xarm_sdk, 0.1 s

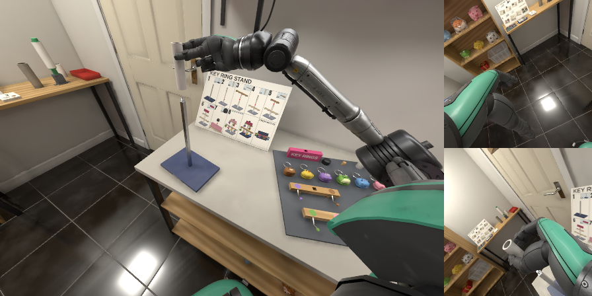R 550 -133 1201, 29 92 -25, 95 -30 0, 19, tips 16 28 124, 23 63 125, 7 62 125, -10 43 56, -22 41 51. L 253 462 1177, 11 -17 -98, -82 -57 1, 96, tips 15 12 123, 21 -106 124, 4 -106 125, -13 -107 122, -28 -104 102. Base. Head -26 34. Camera 146 -39 1277, 65 -36 -67, -43 -90 7
right.set_servo_cartesian([550.4, -132.6, 1201.2, 179.9, -75.7, 72.7])
right.set_gripper_position(170)
right.move_thumb(16.3, 28.3, 124.0)
right.move_index(23.3, 62.6, 125.5)
right.move_middle(6.6, 62.4, 124.8)
right.move_ring(-9.9, 43.2, 55.6)
right.move_little(-21.7, 41.5, 50.9)
left.set_servo_cartesian([252.7, 462.3, 1177.2, 179.4, -11.7, -55.0])
left.set_gripper_position(850)
left.move_thumb(15.0, 12.0, 123.1)
left.move_index(21.1, -105.7, 124.2)
left.move_middle(4.0, -106.2, 125.3)
left.move_ring(-12.6, -106.9, 121.5)
left.move_little(-28.1, -104.4, 102.2)
base.move(0.0, 0.0, 0.0)
head.move(-26.0, 34.1)

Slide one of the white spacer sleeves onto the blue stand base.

right.set_servo_cartesian([549.6, -129.8, 1188.5, 177.0, -76.6, 75.5])
right.set_gripper_position(40)
right.move_thumb(18.2, 43.7, 119.8)
right.move_index(22.0, 53.7, 122.6)
right.move_middle(6.1, 55.4, 122.1)
right.move_ring(-10.3, 42.7, 55.7)
right.move_little(-21.2, 41.0, 51.7)
left.set_servo_cartesian([252.5, 462.2, 1177.3, 179.4, -11.7, -55.0])
